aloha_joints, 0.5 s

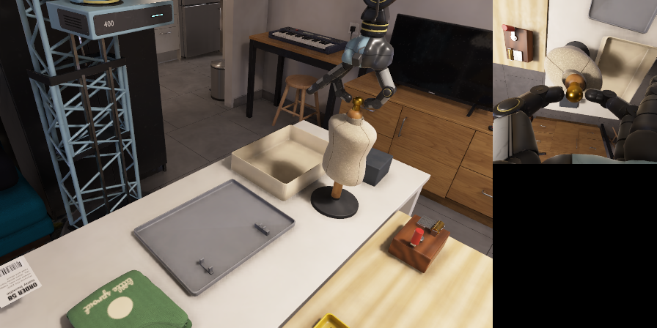R joints -9 57 -4 64 6 57 -172, 935 138 345, 1 0 -100, -100 7 -1, 33, tips 0 -30 158, 30 124 157, 0 27 160, -30 124 158. Torso joints 759. Camera 1141 -762 717, -43 71 -55, 84 54 4
[-0.163, 1.000, -0.076, 1.118, 0.098, 1.001, -3.005, 0.22, 0.000, -0.030, 0.158, 0.030, 0.124, 0.157, 0.000, 0.027, 0.160, -0.030, 0.124, 0.158, 0.759]

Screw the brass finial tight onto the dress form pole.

[0.038, 1.020, 0.322, 1.118, -0.291, 1.024, -3.050, 0.22, 0.000, -0.030, 0.158, 0.030, 0.124, 0.158, 0.000, 0.027, 0.160, -0.030, 0.125, 0.157, 0.758]
